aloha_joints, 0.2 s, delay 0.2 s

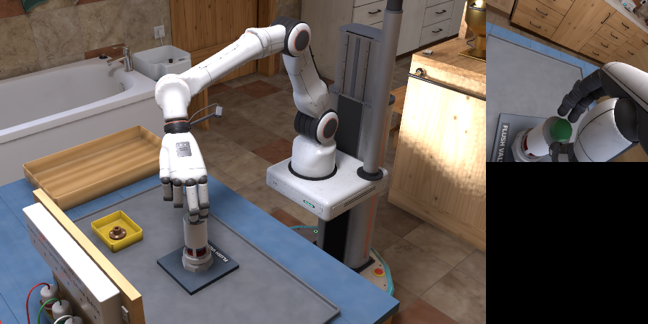R joints -2 19 85 16 73 -97, 661 143 196, 1 -1 -100, 43 90 0, 44, tips 21 34 177, 33 99 178, 9 99 178, -14 57 94, -30 56 84. Torso joints 374. Base. Camera 1261 1040 972, -55 -66 -51, -76 65 0
[-0.028, 0.325, 1.482, 0.283, 1.280, -1.689, 0.32, 0.021, 0.034, 0.177, 0.033, 0.099, 0.178, 0.009, 0.099, 0.178, -0.014, 0.057, 0.094, -0.030, 0.056, 0.084, 0.374, 0.000, 0.000, 0.000]

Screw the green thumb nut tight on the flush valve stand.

[-0.026, 0.618, 1.051, -0.005, 1.952, -2.402, 0.33, 0.021, 0.033, 0.177, 0.033, 0.099, 0.178, 0.009, 0.099, 0.178, -0.014, 0.057, 0.094, -0.030, 0.056, 0.084, 0.374, 0.000, 0.000, 0.000]
